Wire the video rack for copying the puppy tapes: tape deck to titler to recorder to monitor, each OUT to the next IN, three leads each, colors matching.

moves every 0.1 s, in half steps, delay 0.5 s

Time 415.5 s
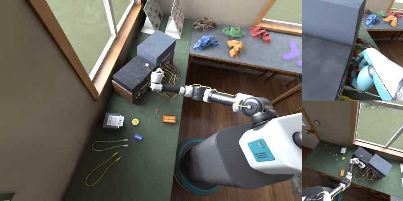C561 R512727435465588531567500574000t514537605i518557608m506545563r490543556l478542551e586696373

hold
Rt505521486i505479485
Rt501508496i501492496
Rt500499500i500501500
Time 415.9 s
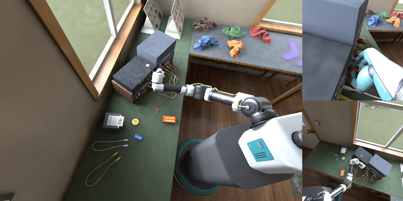C561 R512728435464588530564500577000t515536606i519557608m506545563r490543556l478542551e589696375

Rt500497500i500503500
Rt500495501i500505500
Rt501491500i499510499m500499505r500499502l501498502
Rt502492500i499507499m500499506r500498506l500499503
Rt502497499m500500506r500500505l501498506
Rt502501500m500500506r500499503l500499504
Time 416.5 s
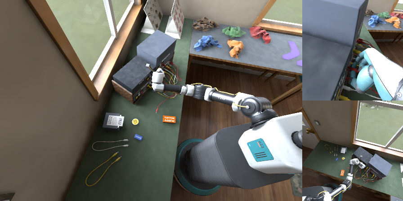C561 R512727435464588530564500577001t515535606i518557609m506545563r490543556l478542551e590696375

Rt501503500m500499505r500500502
Rm500499504r500500502l500500502
R504494497r500500502
R506490497r500500502
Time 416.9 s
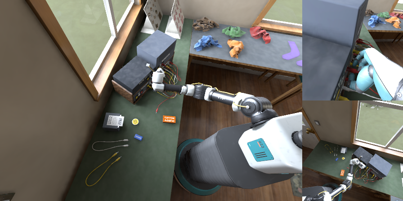C561 R513727435464588530564500577013t516526607i518566608m506544567r490541559l478541553e590696376

R509482492i500499500r500500502l501500501
R514470487500498500500r500500502
R527452469500494502500l500500501
R535440451500486502500r500499501
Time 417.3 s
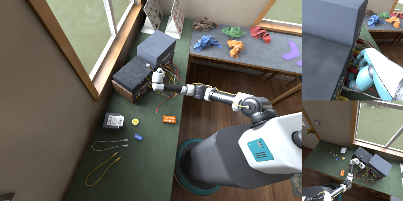C561 R512727435464588530564500577012t517528606i517566608m506543573r490541563l478540557e590696376

R526456434500474500500
R505482432499464496500
R489504433499460496500
R482512434499458496500
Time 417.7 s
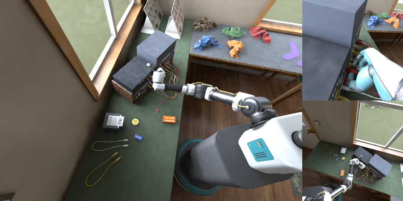C561 R514725434464588530564500577011t517529606i517566608m506543574r490541565l479539559e592695377

R482516434497458496500
R484518434497458496500
R487516433500458498500
R489516433500458498500
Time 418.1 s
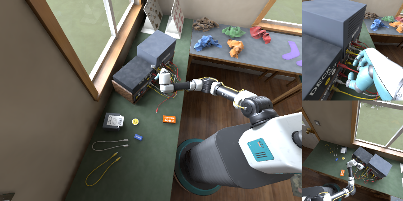C561 R518717424460588525552499585011t517529606i517565608m506543574r490540566l478540559e603691387

R489516433500458500500
R491516430498458500500
R493516430498458500500
R495514430500458498500
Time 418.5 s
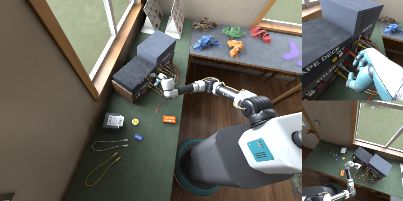C561 R514721411457589513527499596011t517529606i517565608m506543574r490540566l478540559e608692388

R497514429500458500500
R498512427500458500500
R501512429498458502500
R501510429498458502500
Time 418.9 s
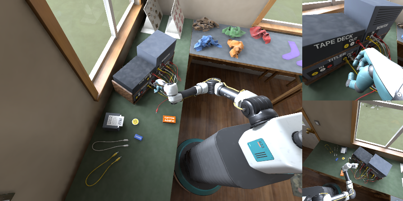C561 R512724398456590501500499600011t517529606i517565608m506543574r490540566l478540559e612694387

R501510431498458502500
R501510431498458502500
R504512434498458502500
R504512434498458500500
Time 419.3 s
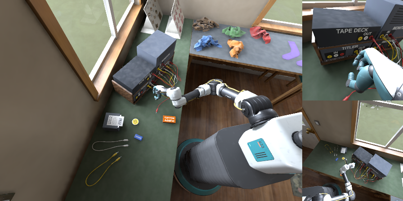C561 R511728384458590488472499596011t517529606i517565608m506543574r490540566l478540559e616696387

R505510438498458500500
R505510442496460501500
R508510446496458501500
R508508448496458501500
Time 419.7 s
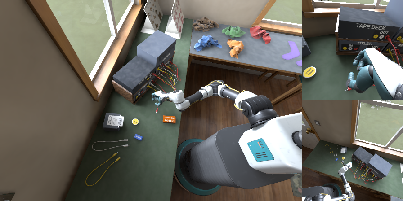C561 R512730371461589477447499585011t517529606i517565608m506543574r490540566l478540559e620698386

R511506449498458500500
R513502451498460500500
R517500452496458503500
R521498451496460503500
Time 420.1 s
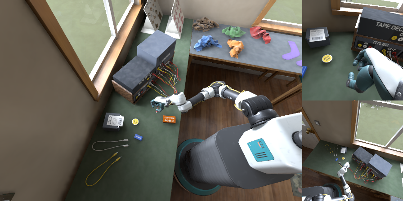C561 R513733359469589466426500567011t517529606i517565608m506543574r490540566l478540559e623699385

R522498457496464503500
R519496462498470502500
R515496473498478502500
R510496480498484502500
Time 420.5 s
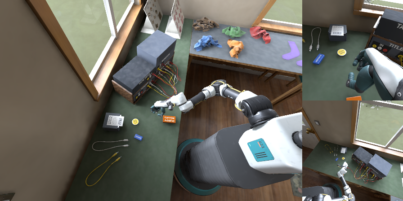C561 R515734349479588457411501545011t517529606i517565608m506543574r490540566l478540559e624697387

R506496489
R503496493500496500500
hold
hold
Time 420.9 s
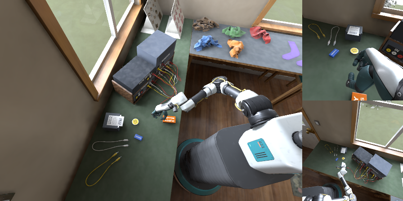C561 R520734341489587452402500522011t517529606i517565608m506543574r490540566l478540559e624693390

R500498498
hold
hold
R498500498
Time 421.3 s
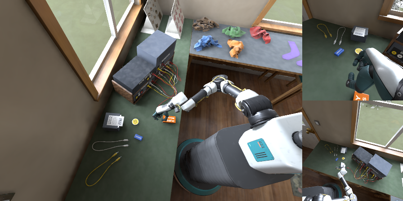C561 R521734338492586450401499515011t517529606i517565608m506543574r490540566l478540559e624691391

hold
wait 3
B499496500
B498489500
B496480500
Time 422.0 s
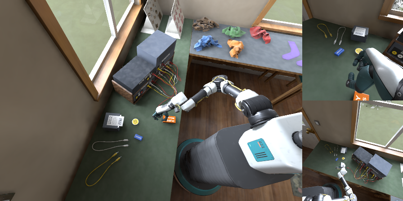C561 R521734338492586450401499515011t517529606i517565608m506543574r490540566l478540559e624692391

R499500504 B494473500
B493466500
B492462500
B491458500
B491457501
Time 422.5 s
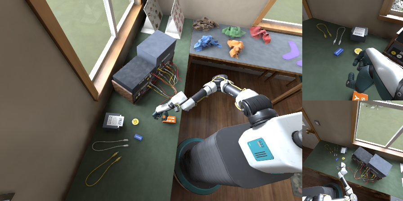C561 R521734340492587451401499515011t517529606i517565608m506543574r490540566l478540559e624691393

B491456501
B491458500
B491461500
B493466500
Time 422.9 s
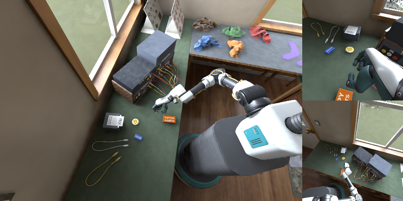C561 R521735358492586450401499515011t517529606i517565608m506543574r490540566l478540559e624692410

B494474500
B496481500
B498489500
hold
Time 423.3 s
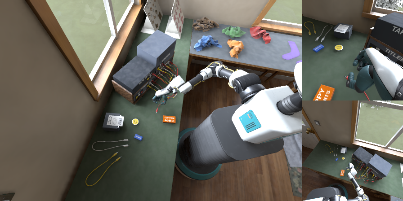C561 R521735374492586450401499515011t517529606i517565608m506543574r490540566l478540559e624692424

hold
hold
hold
hold
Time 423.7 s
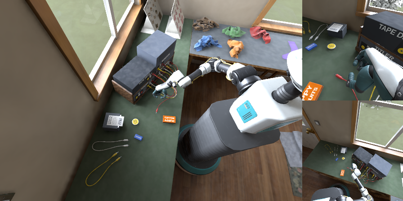C561 R521734384492586450401499514011t517529606i517565608m506543574r490540566l478540559e624692436

hold
hold
hold
hold
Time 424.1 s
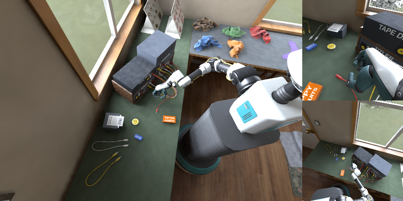C561 R521734384492586450401499514011t517529606i517565608m506543574r490540566l478540559e624692437

R491516496502498502500
R484532493506496501500
R491532496509492502500
R504518499511490504500
R511528502502498502500
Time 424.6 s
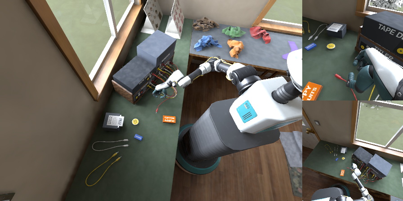C561 R521734385492586450401499515011t517529606i517565608m506543574r490540566l478540559e624692437

R508544500493508495500
R504550499489510494500
R500540498
R499524496
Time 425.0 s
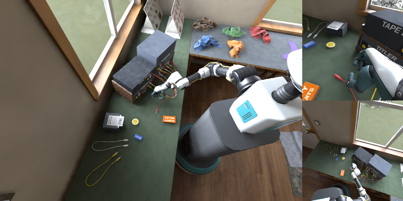C561 R519739384492588453401498512011t517529606i517565608m506543574r490540566l478540559e624701430

hold
hold
hold
hold
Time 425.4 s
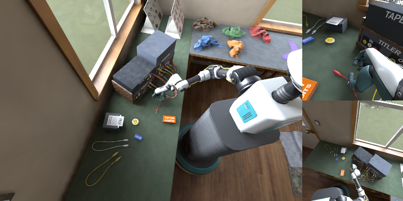C561 R521746384493587451401499514011t517529606i517565608m506543574r490540566l478540559e627704426

hold
R497506472500504500500
R494518446500508500500
R494526434500510500500
R494530446500508500500
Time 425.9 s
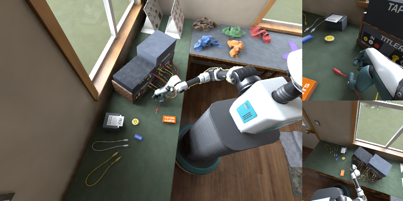C561 R520750384493587451401500514011t517529606i517565608m506543574r490540566l478540559e627707424

R497534464500508500500
R498536478500508500500
R500536488
R501532494
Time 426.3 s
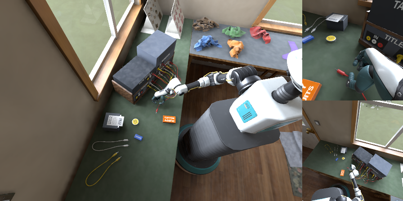C561 R520752378491586451401500517011t517529606i517565608m506543574r490540566l478540559e628713416

R502524498
R500516500
R500512500
R500508498
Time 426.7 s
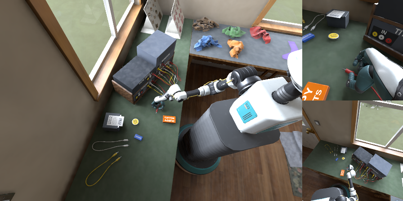C561 R519759372489586451403500522011t517529606i517565608m506543574r490540566l478540559e628721401

hold
hold
Rt500505500i501495500
hold
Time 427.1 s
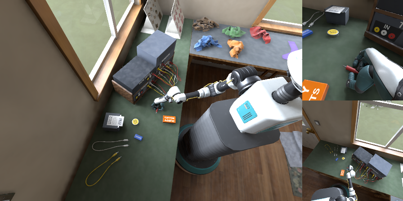C561 R519764372489587451403500523011t517529606i517565608m506543574r490540566l478540559e629722398

hold
Ri500496500
Ri500496501
Rt499502501i500496501
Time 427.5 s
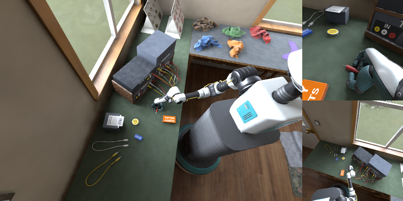C561 R519764372488587451403500522010t518529606i518565607m506543574r490540566l478540559e629723397

Rt499499500i500499500
Rt500504498i501496498m500500499r500500499l501500499
Rt500508496i501492496m500500497r500500497l501500497
Rt501510496i502491495
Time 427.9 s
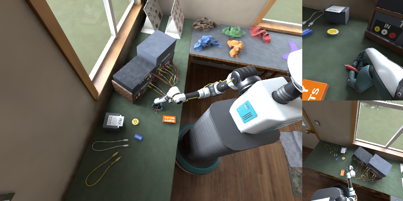C561 R519764372488587451403500523003t518533606i518559607m506543574r490540566l478540559e629723397

Rm500500497r500500497
Rm500500497r500500497l500500498
Ri501491496m500500497l501500498
Rm500500497r500500497l501501498
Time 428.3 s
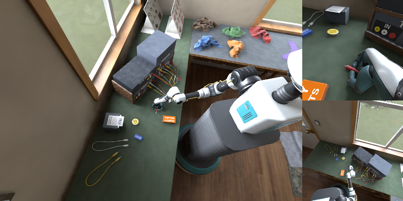C561 R519764372488587451403500523001t518534606i519557607m507543573r490540566l479540559e629723397

Rm500500497r500500497l500501498
hold
R502494500500504498500t501509496i501491495m500500497r500501497l500500498
R502482502499512494500
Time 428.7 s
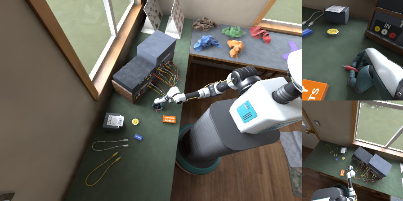C561 R519765372488587451403500523000t518535605i520557607m507543569r490540562l479540556e629723397

R503462506499524492500t501507497i501492496m500501498l500501498
R503444507498532488500t500504498i500495497m500501498r500501499
R503436507496538489500i500496498m500501499
R503432507496540489500r499502500
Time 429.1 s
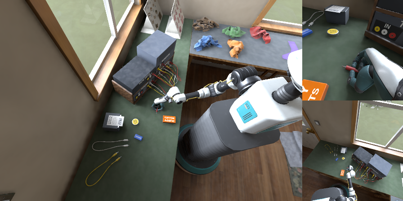C561 R519764372488586451403500523000t518535606i519557608m507543566r490540559l479541553e629723397

R502432510494542491500t501505498i501495498r499502500
R502434510495542493500t501506497i501494497
R500438512495542493500t501507497i501493496r500501499
R498440513495542495500t501508496i501492495
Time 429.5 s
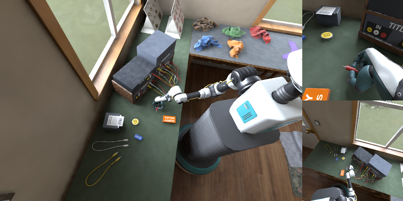C561 R519758373486587452408506538001t517535606i518557608m507544563r490541557l478541551e629723396

R495444515494542499500t502509496i502491495
R493450518494542501500
R488460521496542501500t501508496i501493496
R480472524498542498500t501505498i501495498
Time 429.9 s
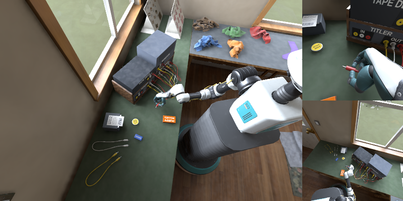C561 R520745375478586454422513561001t517535606i518557608m507545563r490543557l478542551e627724393

R477490527500542498500i501496498
R474504525499542496500t501504498i501496498
R476514523501542496500
R475518521501542494500
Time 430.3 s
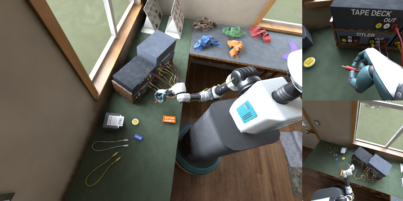C561 R518735379466584458442516580001t517535606i519556608m507545563r490543556l478542551e623725388

R477522519501542494500
R477522517501542494500
R479522516505542495500
R481522516507542495500
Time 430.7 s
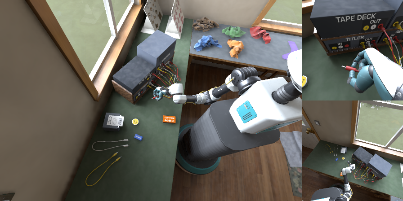C561 R512735385456585469470518594001t517535606i519557608m507545563r490543556l478542551e613726380

R480524514507542495500
R480524514507542495500
R482524512509542494500
R482522512511540494500
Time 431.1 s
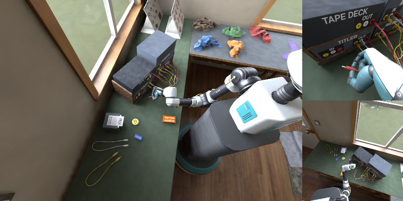C561 R508739389453586481494518598001t517535606i519557608m507545563r490543556l478542551e607725375

R482522512511540494500
R482522512513540493500
R484520511511538496500
R485518509511532496500
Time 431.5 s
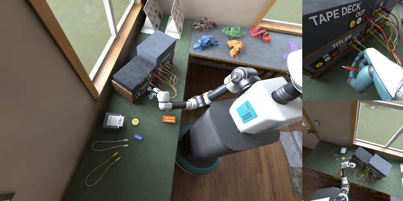C561 R504744393454589498522514597001t517535606i519557608m507545563r490543556l478542551e599722370

R489514508507526497500
R495508505506518499500
R497502505504512499500
hold
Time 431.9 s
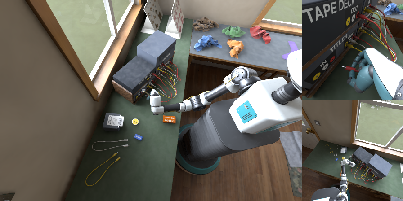C561 R500749396460590517548505588001t517535606i519557608m507545563r490543556l478542551e588718365

R500496500500502500500
R502496498
hold
hold
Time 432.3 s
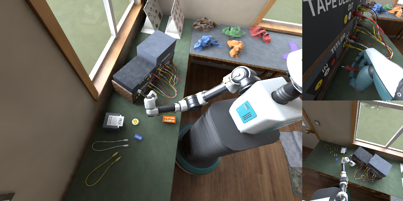C561 R498752398464589528561500579001t517535606i519557608m507545563r490543556l478542551e580712363

hold
hold
R504496497
hold
hold
R502496500
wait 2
R495494505
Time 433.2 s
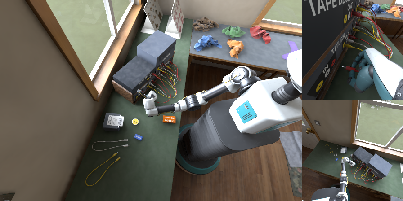C561 R498752398465589529562499578001t517535606i519557608m507545563r490543556l478542551e579711363

R488494512500500502500
R481492516
R483494515500500502500
R484494513
R490496510
R491496506
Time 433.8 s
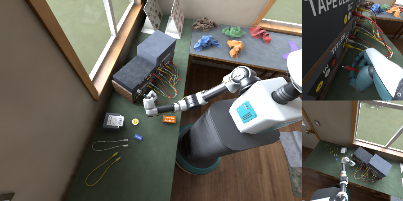C561 R498752399465589529562499578001t517535606i519557608m507545563r490543556l478542551e578711363

R493494505
hold
hold
hold
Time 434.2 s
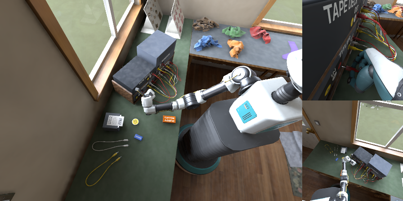C561 R494752402464589529562500578001t517535606i519557608m507545563r490543556l478542551e575708365

R500498500
R498498500
R498496502
R498494502t501504499i501495497l500500501
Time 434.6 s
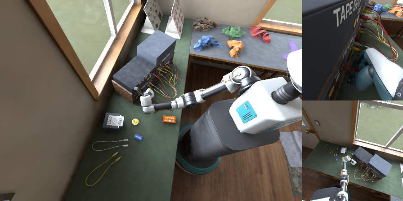C561 R492752403464589529562500578001t517535606i519557608m507545563r490543556l478542551e573707365

Rt501505498i501494496
Rt501506498i501493496
Rt502507497
Rt502508497i501492496l501500499
Rt502509496i502491495
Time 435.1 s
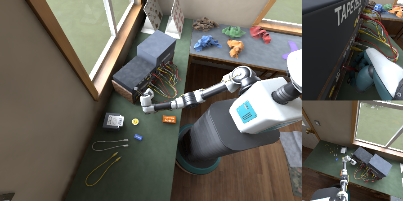C561 R492752403464589529562500578001t517535606i519557608m507545563r490543556l478542551e573707365

R498496500t503516492i503485491m500500501r500499501l501500500
R494494503500502502500t504525484i505478483l500500501
R489494504t505527481i506476480
R487492507500504500500i506475479
